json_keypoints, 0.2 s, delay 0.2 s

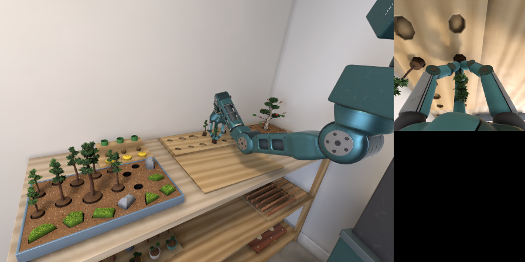R 664 157 58, 0 0 -100, -97 23 0, 0, tips 0 -7 152, 8 5 153, -7 4 152. Base. Camera -278 468 477, 91 -19 -37, -17 -98 10
{"arm": {"points": [663.5, 157.0, 178.2, 673.6, 155.2, 58.2, 654.1, 159.8, 58.2], "thumb": [0.0, -7.2, 151.8], "index": [8.5, 4.9, 152.5], "middle": [-6.7, 3.9, 151.7]}, "base": [0.0, 0.0, 0.000]}

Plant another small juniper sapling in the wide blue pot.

{"arm": {"points": [660.9, 161.7, 210.7, 671.1, 159.9, 90.8, 651.6, 164.4, 90.7], "thumb": [0.0, 0.8, 147.7], "index": [-2.9, -1.8, 146.1], "middle": [3.4, -1.6, 145.6]}, "base": [-0.2, 0.0, 0.000]}
